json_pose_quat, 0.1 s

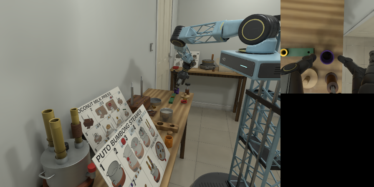R 284 -799 72, 33 -11 -94, -32 -95 0, 68, tips 0 -47 176, 30 125 157, 0 44 178, -30 124 157. Base. Camera 581 897 605, 4 -94 -34, -100 -4 -1
{"arm": {"position": [0.284, -0.799, 0.072], "rotation": [0.030, 0.971, -0.161, 0.173], "gripper": 0.068, "thumb": [0.000, -0.047, 0.176], "index": [0.030, 0.125, 0.157], "middle": [0.000, 0.044, 0.178], "ring": [-0.030, 0.124, 0.157]}, "base": [0.000, 0.000, 0.000]}

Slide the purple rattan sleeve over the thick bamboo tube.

{"arm": {"position": [0.284, -0.799, 0.061], "rotation": [0.032, 0.971, -0.162, 0.174], "gripper": 0.046, "thumb": [0.000, -0.035, 0.176], "middle": [0.000, 0.032, 0.178], "ring": [-0.030, 0.124, 0.158]}}
